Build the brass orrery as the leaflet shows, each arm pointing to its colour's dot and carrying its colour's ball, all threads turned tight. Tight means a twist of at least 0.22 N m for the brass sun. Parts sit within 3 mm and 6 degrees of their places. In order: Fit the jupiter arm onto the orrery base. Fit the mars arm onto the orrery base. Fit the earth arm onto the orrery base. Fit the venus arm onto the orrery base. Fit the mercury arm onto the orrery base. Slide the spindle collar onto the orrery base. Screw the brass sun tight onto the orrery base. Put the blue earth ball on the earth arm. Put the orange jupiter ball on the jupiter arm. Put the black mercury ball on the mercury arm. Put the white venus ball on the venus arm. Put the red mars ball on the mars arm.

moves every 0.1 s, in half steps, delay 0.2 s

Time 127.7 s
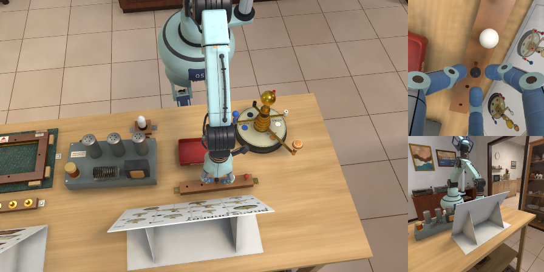C558 R514765373500600500492500400026t500479647i518511646m482510646e507653445

R500504500500500500500
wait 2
Rt500505500i497498500m504498500
R500502500
Rt500505500i496498500m504498500
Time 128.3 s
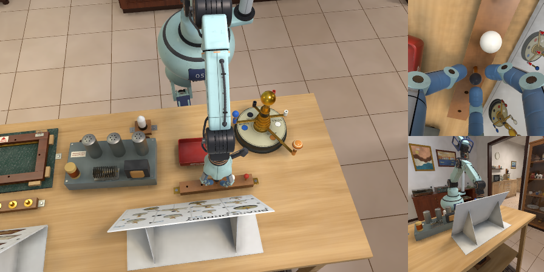C558 R514768373500600500492500400026t500479647i518511646m482510646e507655444

Rt500505500i496498500m504497500
Rt500505500i496498500m504498500
Rt500505500i496497500m504497500
Rt500502499i498498499m503498499
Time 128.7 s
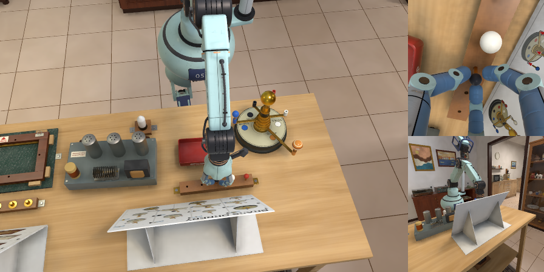C558 R514768373500600500492500400015t500486647i514508646m486508647e507655444

R500498500t500506496i492495495m509495495
R500488500t500511494i486492491m515492491
R500476500t500513493i484491490m516491489
R500462500m515491490
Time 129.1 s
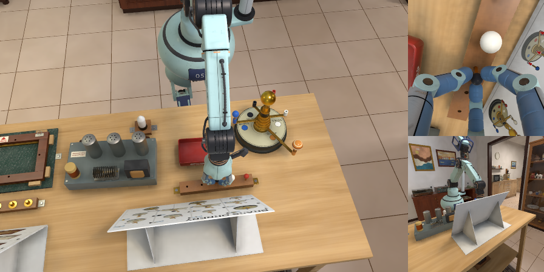C558 R514768373500600500492500400012t500487647i513507647m488507647e507655444

R502448501500498500500
R507430513500492500500
R516418528500484500500
R527422550500478500500
